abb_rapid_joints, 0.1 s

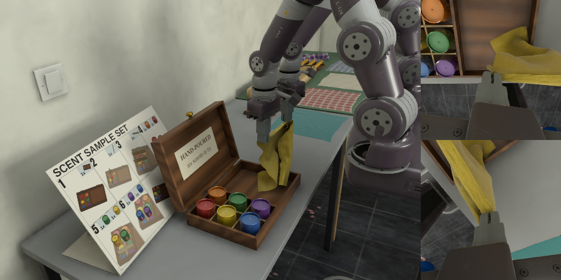R joints -28 15 14 115 1 36 -43, 361 -29 201, 1 1 -100, 94 -34 0, 2. L joints -9 22 -7 133 1 31 -2, 367 138 200, 1 -1 -100, -18 -98 1, 2. Torso joints 722. Base. Camera -6 961 650, 50 -74 -45, -84 -53 -6
T_ROB_R: MoveAbsJ [-27.9,14.9,13.6,114.8,0.5,35.8,-42.6], vmax, fine, tool0;
T_ROB_R: g_MoveTo 1.9;
T_ROB_L: MoveAbsJ [-9.2,22.1,-7.0,133.3,0.9,30.6,-1.6], vmax, fine, tool0;
T_ROB_L: g_MoveTo 1.8;
Set_torso [721.7];
Set_base [0.0,0.0,0.0];

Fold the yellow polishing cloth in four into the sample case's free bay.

T_ROB_R: MoveAbsJ [-28.0,9.7,11.5,116.8,0.2,41.7,-40.7], vmax, fine, tool0;
T_ROB_R: g_MoveTo 0.0;
T_ROB_L: MoveAbsJ [-9.8,15.7,-9.0,135.0,0.3,37.7,-2.1], vmax, fine, tool0;
T_ROB_L: g_MoveTo 4.1;
Set_base [0.0,-0.2,0.0];
